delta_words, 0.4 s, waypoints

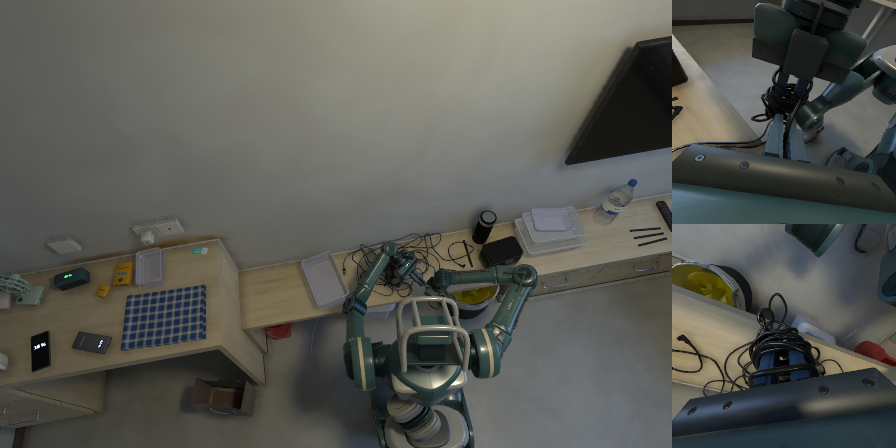R 297 1874 723, -6 99 10, -71 2 -71, 14. L 251 1848 763, 67 46 -58, -65 0 -76, 5. Base. Camera 1998, -6 86 50, 100 7 0

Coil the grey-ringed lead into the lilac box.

R near 1 tipaway 1 ccw 18 tipright 2 close 14 L right 0 tipaway 0 close 4 B500500500
